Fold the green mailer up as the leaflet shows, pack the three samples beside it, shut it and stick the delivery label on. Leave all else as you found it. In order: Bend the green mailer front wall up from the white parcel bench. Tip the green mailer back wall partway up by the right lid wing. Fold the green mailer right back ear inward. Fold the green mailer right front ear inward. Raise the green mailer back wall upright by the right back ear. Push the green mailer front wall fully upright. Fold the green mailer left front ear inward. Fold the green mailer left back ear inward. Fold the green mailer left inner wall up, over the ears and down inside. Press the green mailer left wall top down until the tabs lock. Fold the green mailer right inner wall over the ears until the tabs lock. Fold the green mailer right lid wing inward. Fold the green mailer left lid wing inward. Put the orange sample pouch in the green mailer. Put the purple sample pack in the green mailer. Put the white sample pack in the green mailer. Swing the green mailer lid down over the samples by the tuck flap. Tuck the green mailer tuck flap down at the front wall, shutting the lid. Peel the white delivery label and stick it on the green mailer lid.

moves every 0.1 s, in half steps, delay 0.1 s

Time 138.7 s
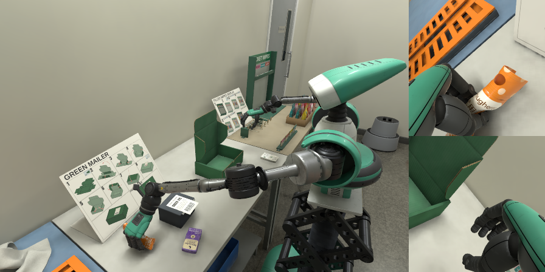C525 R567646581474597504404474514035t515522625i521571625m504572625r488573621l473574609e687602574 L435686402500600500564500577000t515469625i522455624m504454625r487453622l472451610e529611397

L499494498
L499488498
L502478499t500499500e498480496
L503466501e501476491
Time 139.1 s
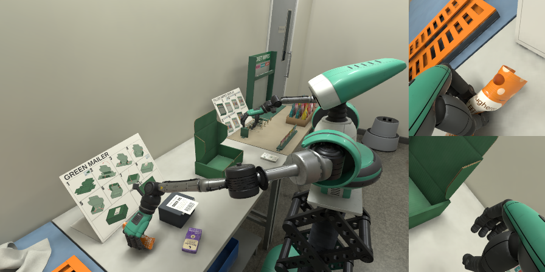C525 R567646581474597504404474514035t515522625i521571625m504572625r488573621l473574609e687602574 L435683402500600500564500577000t515470625i520456623m504454625r487453622l472451610e529609396

L500448500e503474486
L500432500e505470481
L503412503500502500500e505458476
L510394513500508500500
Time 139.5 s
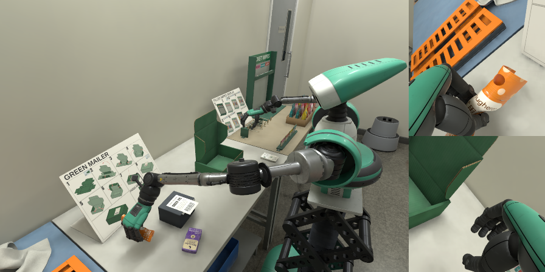C525 R567646581474597504404474514035t515522625i521571625m504572625r488573621l473574609e687602574 L435668402500600500564500577000t515470625i520456623m504454625r487453622l472451610e530603392

L529398531500518500500
L557432561500534500500
L577468582500548500500
L586490594499554498500e528492444
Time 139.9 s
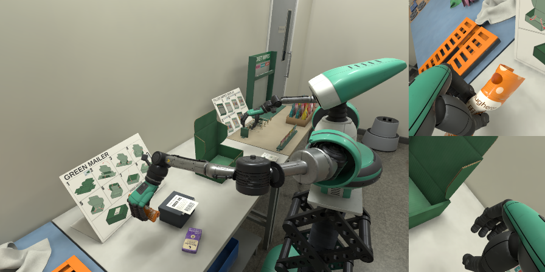C525 R567646581474597504404474514035t515522625i521571625m504572625r488573621l473574609e687602574 L447656416499600500582501557000t515470625i520456623m504454625r487453622l472451610e535596380

L588498597499554498500e523494457
L586500598501554497500e518498471
L588500597501554497500e515502478
L588500597502554499500e508502483
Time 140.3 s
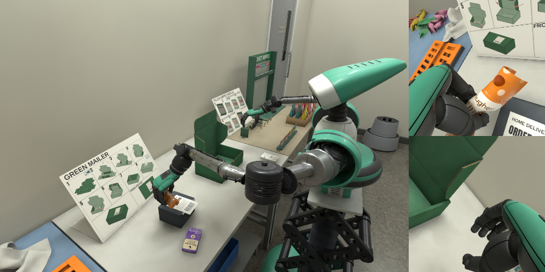C525 R567646581474597504404474514035t515522625i521571625m504572625r488573621l473574609e687602574 L463655433500600499596500527000t515470625i520456623m504454625r487453622l472451610e539595373

L588502597502554499500e506502493
L587500596501554497500e502498499
L587500596501554497500e498494510
L586500598501554497500e491492515
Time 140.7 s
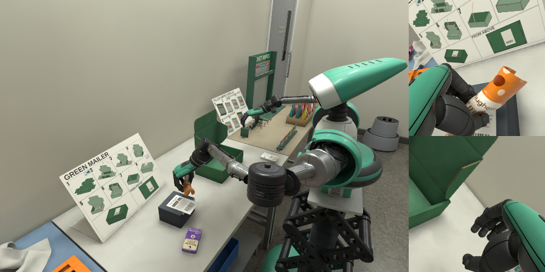C525 R567646581474597504404474514035t515522625i521571625m504572625r488573621l473574609e687602574 L480655453500600500599500489000t515470625i520456623m504454625r487453622l472451610e539595373

L586502598501554497500e486492523
L586500598501554497500e483490531
L585500596502546499500e480484544
L581502598502534499500
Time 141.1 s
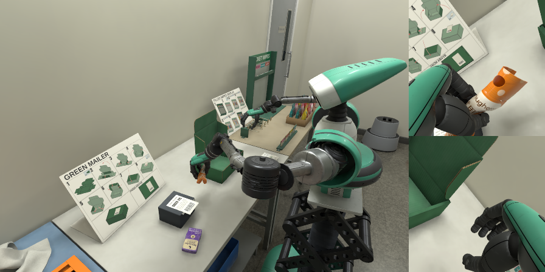C525 R567646581474597504404474514035t515522625i521571625m504572625r488573621l473574609e687602574 L500656476500600499587500451000t515470625i520456623m504454625r487453622l472451610e536592379

L577500602502522499500
L572500606
L570500607e474482607
L570500607500500500500e482480615
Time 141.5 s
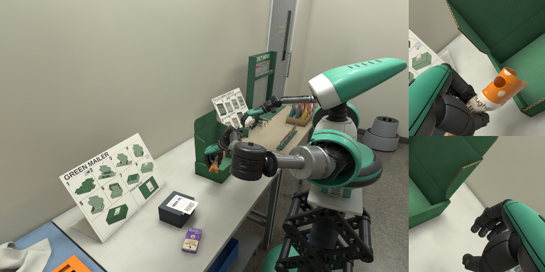C525 R567646581475597504404474514035t515522625i521571625m504572625r488573621l473574609e687602574 L515656499500600500584500445000t515470625i520456623m504454625r487453622l472451610e530589398

L567498606e490486619
L564500608e501494619
L546506613502502499500e509502616
L513518616500504500500
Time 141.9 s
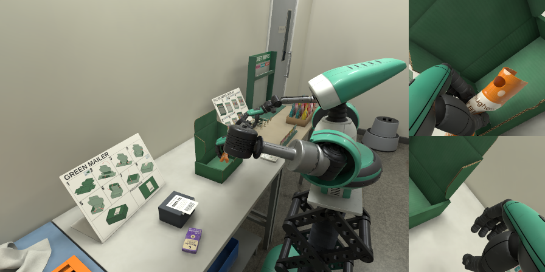C525 R567646581474597504404474514035t515522625i521571625m504572625r488573621l473574609e687602574 L526656519500600499583499445000t515470625i520456623m504454625r487453622l472451610e530588423

L489532607502506499500
L483558577502506499500
L485574546
L490586517e505540526
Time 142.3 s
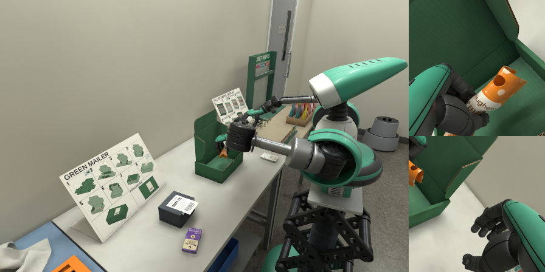C525 R567646581474597504404474514035t515522625i521571625m504572625r488573621l473574609e687601574 L524669537501600499581499442000t515470625i520456623m504454625r487453622l472451610e533596440

L496584502
L498572496
L498556496
L499544498
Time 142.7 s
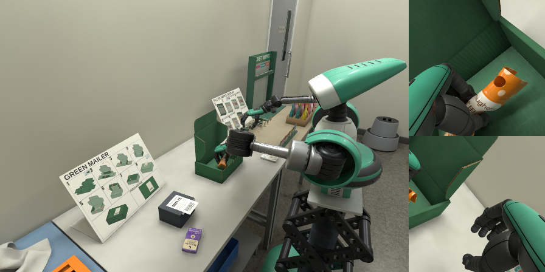C525 R567646581474597504404474514035t515522625i521571625m504572625r488573621l473574609e687602574 L524682537500600500581499442000t515470625i520456623m504454625r487453622l472451610e533603443

L499530498
L499514498
hold
hold
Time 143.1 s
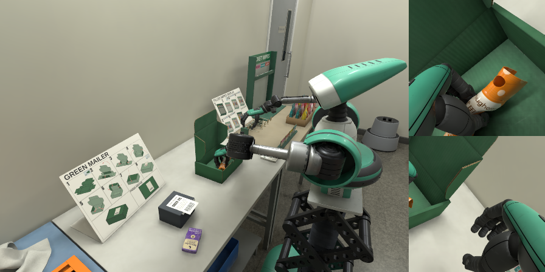C525 R567646581474597504404474514035t515522625i521571625m504572625r488573621l473574609e687602574 L523686537500600500581500442000t515470625i520456623m504454625r487453622l472451610e533606443

hold
hold
Lt500505501i501490504m499491503r499492502l497493502
Lt500519502i502467506m499468506r497468505l494474503
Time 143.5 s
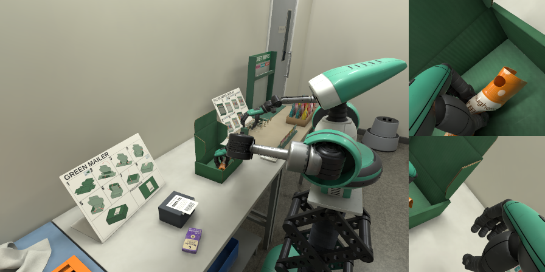C525 R567646581474597504404474514035t515522625i521571625m504572625r488573621l473574609e687602574 L523686537500600500581500442002t515470625i520454624m504452625r487451623l472450610e533606443

Lt499535500i501447503m499452503r499448501l498452496
Lt499538497i500449497m499451500r501456499l501458493
L497508499t500530494i500461493m501459497l505472491
Lt501515496i499482495m502472496r502489497l503489495
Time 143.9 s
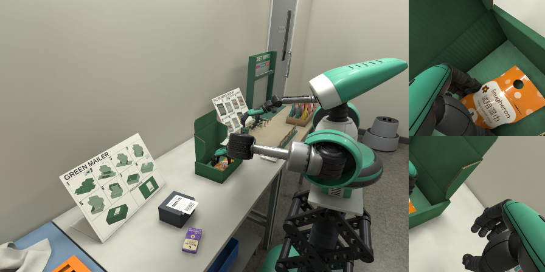C525 R567646581474597504404474514035t515522625i521571625m504572625r488573621l473574609e687602574 L524686537500600500581500442092t514509624i521400626m503405627r486400624l470402606e533605443

Lt501504499i500493498m502479495r501493497l502494496
Lt500498501i500499500m501484495
hold
Lm499504502
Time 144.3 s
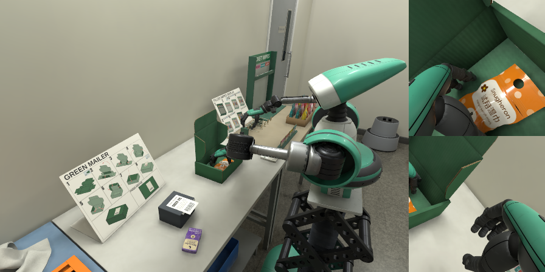C525 R567646581474597504404474514035t515522625i521571625m504572625r488573621l473574609e687602574 L523687537500600500581500442096t515513623i521394624m505382621r487393621l472399604e533606443

L500490500t500495501i500504501m499515504r500505500l500504502
L500468500i500505501m499515504e498478496
L499442498t500494501i500504500r500505500e497464493
L499422498500498500500t500494500i500500499m500506500r500505500e497454488
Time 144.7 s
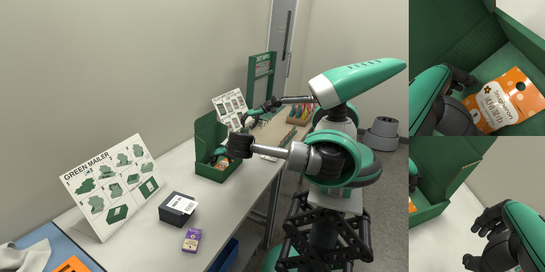C525 R567646581474597504404474514035t515522625i521571625m504572625r488573621l473574609e687602574 L523680537500600500581500442093t515508624i521403627m504397625r487398621l473404607e533602442

L500410496500496500500t500495500m500505500r500505500
L504406489498494501500t500497500m500505500
L517420469497494499500i500496498
L539450433i500496498m500502500
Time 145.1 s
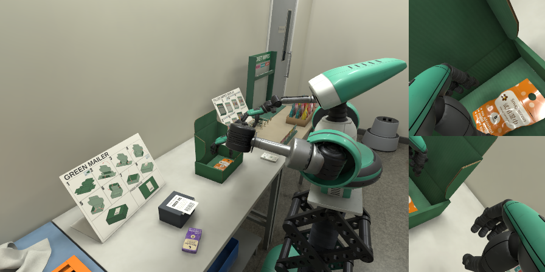C525 R567646581474597504404474514035t515522625i521571625m504572625r488573621l473574609e687602574 L525662534500600500584500445084t515503624i521405627m504403625r487403621l473405607e532593438

L543478403t500497501i500493498e482470418
L515492387t499500500i500492498e483476400
L479496385t500501500i500496498e488486390
L452500388i500499499e493498381
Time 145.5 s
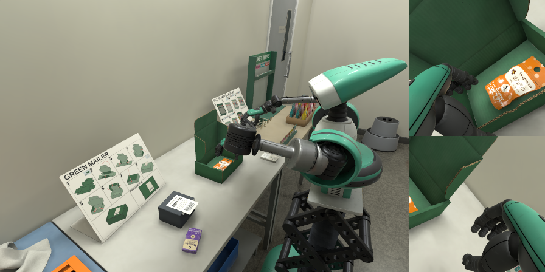C525 R567646581474597503404474514035t515522625i521571625m504572625r488573621l473574609e687602574 L527659510500600500584500445086t515502624i521400626m504403625r487403621l473404607e529588418

L438504392t500501500i500503499e502508377
L433502394i500502500e513512379
L435500393500500500500i500502500e523516386
L440502391500498500500e532516388
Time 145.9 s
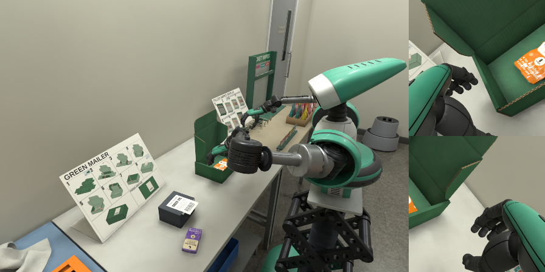C525 R567646581474597503404474514035t515522625i521571625m504572625r488573621l473574609e687602574 L513659487500600500584500445085t515503624i521403625m504403625r487403621l473404607e531590393

L444500389500492500500
L453500385500488500500
L458498383498484501500
L462498381498484501500
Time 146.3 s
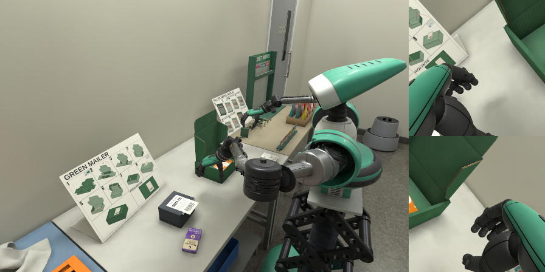C525 R567646581474597503404474514035t515522625i521571625m504572625r488573621l473574609e687602574 L504659466500600500588500452085t515503624i521403625m504403625r487403621l473404607e541596370

L465500382499484498500
L465500382499482498500
L463498383498482501500
L462498381498482501500
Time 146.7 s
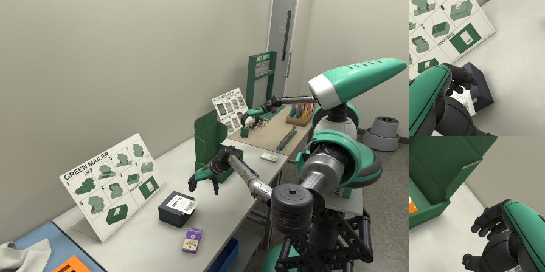C525 R567646581474597504404474514035t515522625i521571625m504572625r488573621l473574609e687602574 L497659441500600500593500463085t515503624i521403625m504403625r487403621l473404607e556605354

L462500381498482501500
L462500381500482500500e568540466
L466512391500484500500
L473538416500488500500
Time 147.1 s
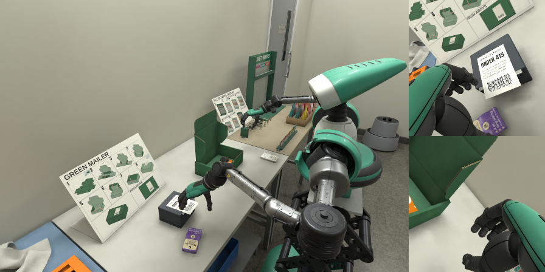C525 R567646581474597504404474514035t515522625i521571625m504572625r488573621l473574609e687602574 L489660416500600501597500475085t515503624i521403625m504403625r487403621l473404607e570612346

L482564443497492499500
L491574473
L499564492
L503536501
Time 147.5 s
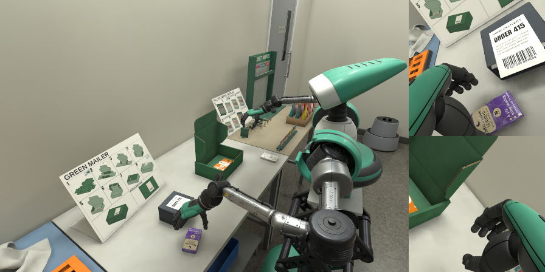C525 R567646581474597504404474514035t515522625i521571625m504572625r488573621l473574609e687602574 L487675408501600500598499478085t515503624i521403625m504403625r487403621l473404607e572613345

hold
L501498502
hold
L499506498
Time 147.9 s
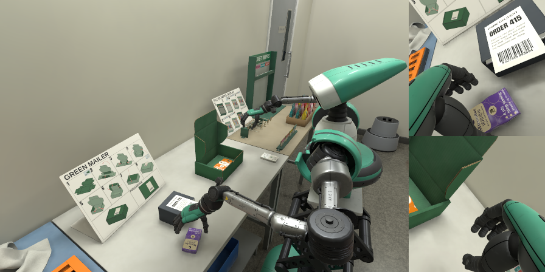C525 R567646581474597504404474514035t515522625i521571625m504572625r488573621l473574609e687602574 L487675408501600500598499478085t515503624i521403625m504403625r487403621l473404607e572612345

L498526496
L499544494
L501550493e488486503
L502546495e486484504
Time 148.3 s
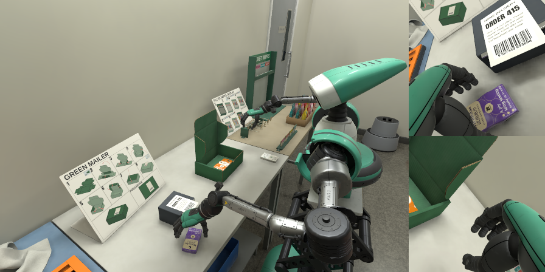C525 R567646581474597504404474514035t515522625i521571625m504572625r488573621l473574609e687602574 L487683407501600499598499478085t515503624i521403625m504403625r487403621l473404607e571611346

L501536497
L499522498
L500510500
hold
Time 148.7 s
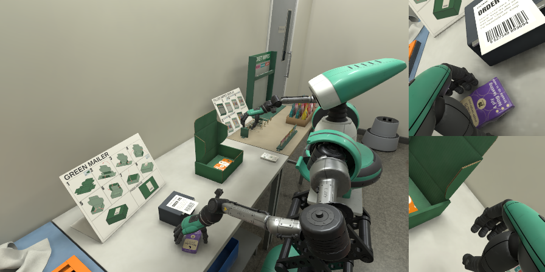C525 R567646581474597504404474514035t515522625i521571625m504572625r488573621l473574609e687602574 L487687407500600499598500478084t515503624i521403625m504404625r487403621l473404607e569610347

hold
L500506500501500497500
Lm500499501
L502506499
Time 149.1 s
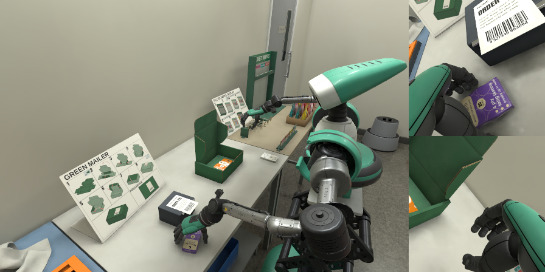C525 R567646581474597504404474514035t515522625i521571625m504572625r488573621l473574609e687602574 L487687407499600500598501478084t515503624i521403625m504404625r487403621l473404607e569610346

L502504499t500495500i500504500m500505501r500505500l500504502
L502502499i500505500m500506501l500505502
L500500500t500495500r500506500l500505502
L502500499t500495500i500504500r500505500l500505501
Lt500495500i500505500m500505500r500505500l500505500
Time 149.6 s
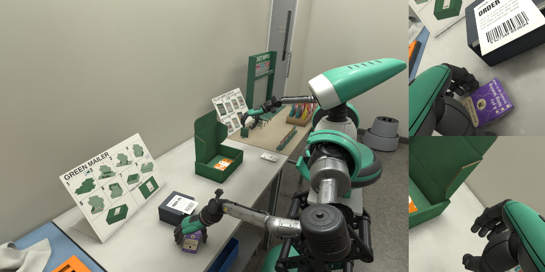C525 R567646581474597504404474514035t515522625i521571625m504572625r488573621l473574609e687602574 L487687407500600500598500478074t515497624i521409625m504408625r487410621l473411609e569610346

Lt500495500m500505500r500505500
Lt500495500i500505500m500505500r500505500l499504500
Lt500496500i500505500m500505500r500505500l499505500
Lt500496500i500505500m500505500r500505500l500506500
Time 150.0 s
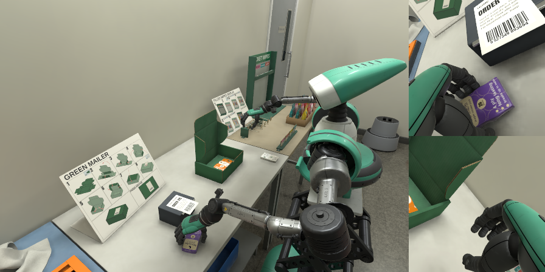C525 R567646581474597504404474514035t515522625i521571625m504572625r488573621l473574609e687602574 L487687407500600500598500478064t515492624i521414625m504412625r487415621l473416609e569610346

Lt500496500i500505500m500505500r500505500l500505500
Lt500496500i500505500m500505500r500505500l500505500
Lt500496500i500505500m500505500r500505500l500505500
Lt500496500i501505500m500505500r500505500l500505500
